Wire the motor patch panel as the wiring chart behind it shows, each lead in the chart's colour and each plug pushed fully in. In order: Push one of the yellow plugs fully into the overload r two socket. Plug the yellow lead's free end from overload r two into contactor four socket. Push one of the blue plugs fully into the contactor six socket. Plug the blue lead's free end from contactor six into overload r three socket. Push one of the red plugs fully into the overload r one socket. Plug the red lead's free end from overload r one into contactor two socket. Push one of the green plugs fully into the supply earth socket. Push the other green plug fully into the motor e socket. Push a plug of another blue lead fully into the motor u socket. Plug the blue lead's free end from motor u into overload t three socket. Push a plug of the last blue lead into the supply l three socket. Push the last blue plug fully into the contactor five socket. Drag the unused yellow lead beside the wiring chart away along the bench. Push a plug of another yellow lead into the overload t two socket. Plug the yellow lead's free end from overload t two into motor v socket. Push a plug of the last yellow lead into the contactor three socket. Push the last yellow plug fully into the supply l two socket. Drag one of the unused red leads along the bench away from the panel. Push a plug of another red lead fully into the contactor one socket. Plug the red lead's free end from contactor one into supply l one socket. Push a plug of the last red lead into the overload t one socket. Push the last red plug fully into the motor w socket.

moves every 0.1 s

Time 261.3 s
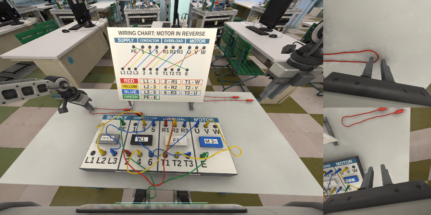C550 R601577327500600500600500501021e628529261 L398627351506598519404500528021e385541276 E500550

L500503500
L500501500500499500479
hold
L500500500500500500500
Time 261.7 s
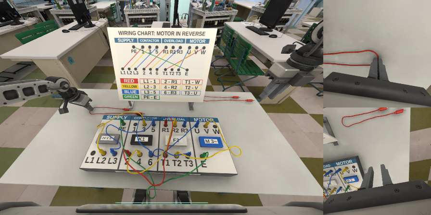C550 R601577327500600500600500501021e628529261 L398627351506598519404500528002e385541277 E500550

hold
hold
hold
L499498500
L497495500
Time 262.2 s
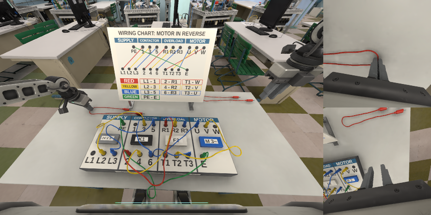C550 R601577327500600500600500501021e628529261 L397627351506598519404500528002e385541276 E500550

L494491499500499500500
L490489499500498500500
L483488499500496500500
L475488498500494500500
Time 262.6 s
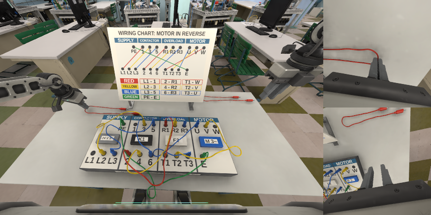C550 R601577327500600500600500501021e628529261 L392622350505598519403500524002e384540274 E500550

L466490497500490500500
L461494497499488500500
L456498497499486501500
L454500497500485501500
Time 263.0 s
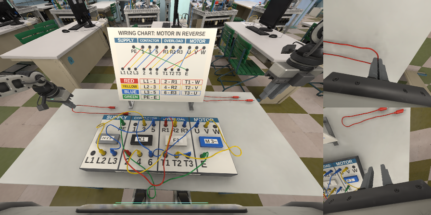C550 R601577327500600500600500501021e628529261 L375620349501598519400500506002e382539272 E500550

L452500497500484501500
L453501496500485500500
L458503497501487500500
L462505497501488501500
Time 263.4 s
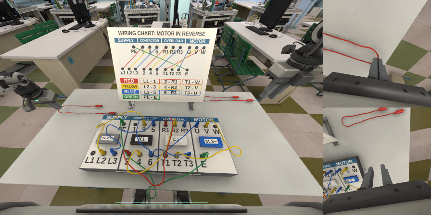C550 R601577327500600500600500501021e628529261 L358620347498598519401500487002e383542273 E500550

L469508498500491501500
L476511499500494500500
L484512500500496500500
L490511499
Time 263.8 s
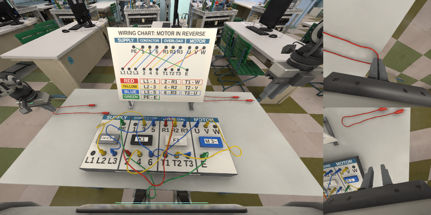C550 R601577327500600500600500501021e628529261 L347625347496598519403500476002e390548280 E500550

L495509499
L497506499
hold
L500500500500500500534
